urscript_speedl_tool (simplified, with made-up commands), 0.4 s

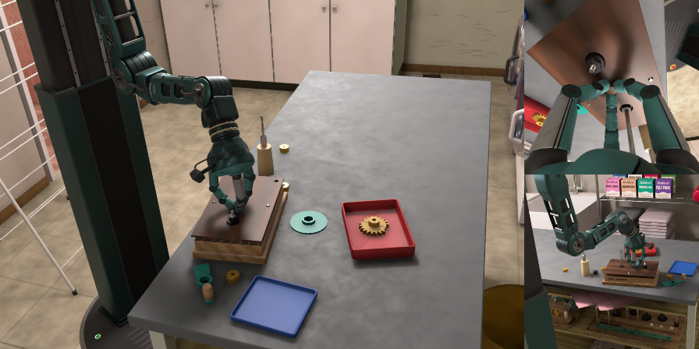R -102 670 984, 4 100 2, -32 0 95, 10, tips 0 -13 152, 11 6 152, -13 7 152. Base. Camera 747, -4 52 85, 100 7 0

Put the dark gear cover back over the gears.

speedl(in_tool([0.001, -0.001, 0.023, 0.00, 0.00, 0.00]), a=5)
rq_move(223)
set_thumb([0.000, 0.000, 0.000])
set_index([-0.002, 0.001, 0.000])
set_middle([0.000, 0.000, -0.002])
set_base([0.000, 0.000, 0.000])
